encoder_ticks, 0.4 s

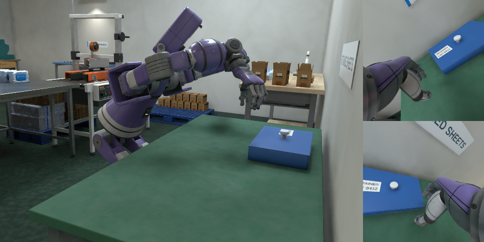R joints 147 32 -89 87 69 -95 77, 643 -154 183, 1 -1 -100, 89 -45 1, 60, tips 15 9 125, 21 84 126, 4 85 126, -12 85 122. L joints 148 42 -91 110 73 -88 76, 566 120 152, 0 0 -100, -99 -14 0, 40, tips 15 -19 124, 21 -75 125, 4 -74 125, -12 -75 122. Torso joints 246. Base. Camera 1013 -1239 386, -51 83 -24, 85 53 3
3721,2418,1030,3034,2829,969,2922,60,15,9,125,21,84,126,4,85,126,-12,85,122,3734,2521,1012,3301,2881,1049,2914,40,15,-19,124,21,-75,125,4,-74,125,-12,-75,122,246,0,0,2048

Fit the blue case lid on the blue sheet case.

done
